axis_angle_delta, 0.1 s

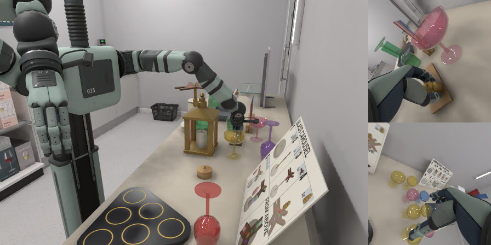R 487 -364 349, 0 0 -100, 87 -50 0, 81, tips 13 -10 103, 18 89 104, 3 90 105, -11 90 102. L 493 512 30, 1 1 -100, 37 -93 -1, 23, tips 13 -21 104, 20 -56 105, 5 -57 105, -8 -34 52. Base. Camera 882 -578 513, -52 79 -33, 84 54 -1

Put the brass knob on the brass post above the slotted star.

right position: 0.0 0.0 0.0
left position: 0.0 0.0 0.0; gripper: 0.8; thumb: 0.0 -0.9 -0.2; index: -0.1 0.6 -0.2; middle: 0.0 0.5 -0.1; ring: 0.0 0.0 -0.1
base: 0.0 0.0 0.0
